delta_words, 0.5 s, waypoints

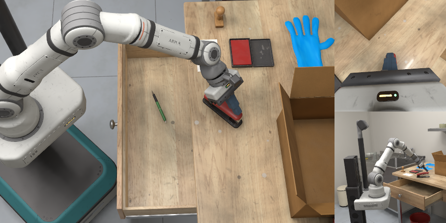R 218 1316 623, 48 76 -44, -68 1 -73, 0. Camera 1566, 0 90 43, 100 0 0

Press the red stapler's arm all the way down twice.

R right 3 down 30 near 3 tipaway 0
